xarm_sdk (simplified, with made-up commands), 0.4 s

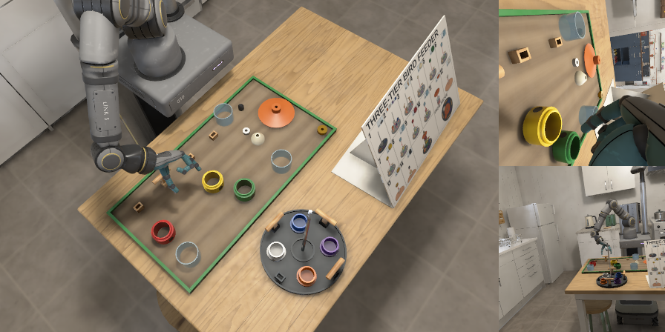R 358 -207 114, 55 -1 -83, 2 100 0, 47, tips 13 -1 104, 13 80 105, 5 36 62. Base. Camera 811 -401 1001, -35 32 -88, 76 65 -7
arm.set_servo_cartesian([357.5, -206.5, 114.1, -179.9, 33.4, 178.9])
arm.set_gripper_position(492)
arm.move_thumb(13.0, -1.2, 104.3)
arm.move_index(12.9, 79.7, 105.4)
arm.move_middle(5.4, 36.4, 62.4)
base.move(0.0, 0.0, 0.0)

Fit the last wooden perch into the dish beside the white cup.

arm.set_servo_cartesian([265.9, -231.6, 117.1, -179.7, 40.0, 179.6])
arm.set_gripper_position(490)
arm.move_thumb(13.0, -0.3, 104.4)
arm.move_index(12.5, 79.7, 105.4)
arm.move_middle(5.4, 36.4, 62.5)
base.move(-0.2, -0.1, 0.0)
